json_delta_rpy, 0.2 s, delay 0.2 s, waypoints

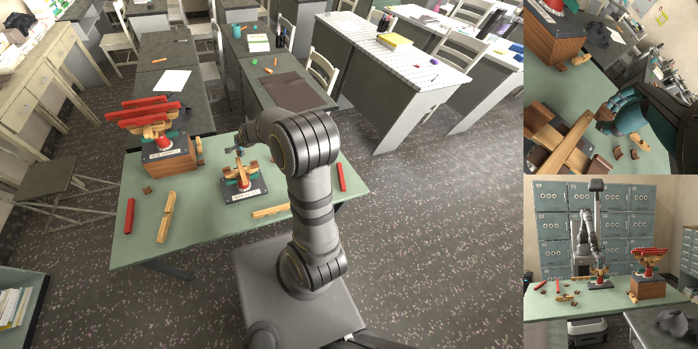R 541 66 180, 0 5 -100, 100 4 1, 28, tips 14 21 105, 18 61 106, 3 61 105. Base. Head -17 55. Camera 8 138 767, 55 -17 -82, -30 -96 0

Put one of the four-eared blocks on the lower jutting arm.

{"arm": {"position": {"x": -1.5, "y": 15.1, "z": -7.8}, "rotation": {"roll": -0.1, "pitch": 0.1, "yaw": -0.1}, "grip": 0.16, "thumb": {"thumb_x": 0.1, "thumb_y": 10.2, "thumb_z": -2.5}, "index": {"index_x": -0.2, "index_y": -6.1, "index_z": -0.9}, "middle": {"middle_x": 0.1, "middle_y": -4.0, "middle_z": -0.9}}, "base": {"forward": 0.0, "left": 0.1, "turn_left": 0.0}}
